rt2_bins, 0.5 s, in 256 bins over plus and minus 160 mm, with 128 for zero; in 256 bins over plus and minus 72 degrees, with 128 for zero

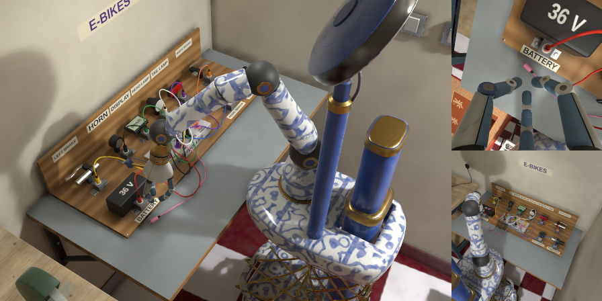R 411 338 112, 6 22 -97, -3 -97 -22, 20, tips 0 -18 147, 16 9 147, -16 9 147. Base. Camera -342 1078 1387, 38 -58 -72, -84 -54 -1

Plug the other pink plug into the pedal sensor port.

0 128 127 97 133 132 108 219 128 128 128 128 128 128 128 128 128 128 128 128
